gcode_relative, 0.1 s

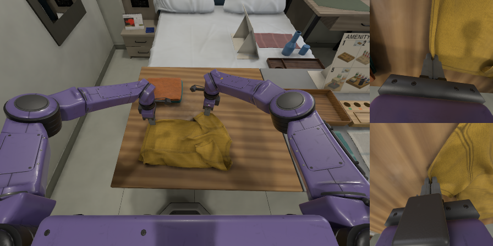R 614 -118 14, -5 2 -100, -97 23 6, 7. L 555 162 14, -6 0 -100, -100 2 6, 5. Base. Head 0 57. Camera 118 0 680, 54 0 -84, 0 -100 0

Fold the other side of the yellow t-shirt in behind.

T1 G91 G1 X-0.2 Y0.2 Z-0.4 A0.0 B0.0 C0.0 S5.9
T2 G91 G1 X-1.1 Y0.0 Z0.0 A0.0 B0.0 C0.0 S4.4
